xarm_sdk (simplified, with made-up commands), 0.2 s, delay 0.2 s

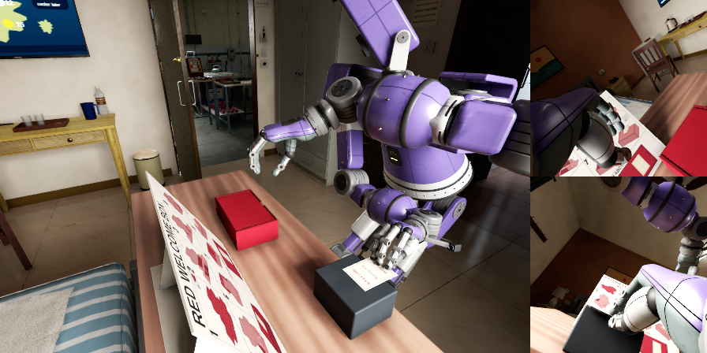R 352 278 839, 86 26 -44, 45 1 89, 1, tips 15 37 125, 21 51 126, 4 54 126, -13 54 122. L 529 58 1014, 30 -14 -94, -86 40 -33, 28, tips 15 -25 124, 21 -68 125, 4 -68 125, -12 -69 122. Base. Camera 762 561 1254, -37 -82 -43, -91 42 -2
right.set_servo_cartesian([352.2, 278.0, 839.1, 116.3, -6.3, 103.6])
right.set_gripper_position(8)
right.move_thumb(14.9, 36.8, 125.3)
right.move_index(21.1, 51.0, 125.8)
right.move_middle(3.7, 54.4, 126.1)
right.move_ring(-12.8, 54.0, 122.0)
left.set_servo_cartesian([528.8, 57.9, 1014.2, -160.5, -0.2, -115.0])
left.set_gripper_position(247)
left.move_thumb(15.2, -25.2, 124.4)
left.move_index(20.9, -67.9, 125.3)
left.move_middle(4.0, -68.2, 125.2)
left.move_ring(-12.0, -68.6, 121.7)
base.move(0.0, 0.0, 0.0)

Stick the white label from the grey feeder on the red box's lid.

right.set_servo_cartesian([353.8, 277.7, 838.0, 116.3, -6.4, 103.6])
right.set_gripper_position(0)
right.move_thumb(16.8, 52.2, 119.2)
right.move_index(20.1, 43.0, 121.8)
right.move_middle(4.7, 46.4, 123.1)
right.move_ring(-12.0, 50.7, 121.5)
left.set_servo_cartesian([529.0, 58.0, 1014.1, -160.5, -0.2, -115.0])
left.set_gripper_position(248)
left.move_thumb(15.4, -24.9, 124.4)
left.move_index(21.1, -67.8, 125.8)
left.move_middle(4.1, -68.5, 125.2)
left.move_ring(-12.1, -69.2, 121.7)
base.move(0.1, 0.1, 0.0)
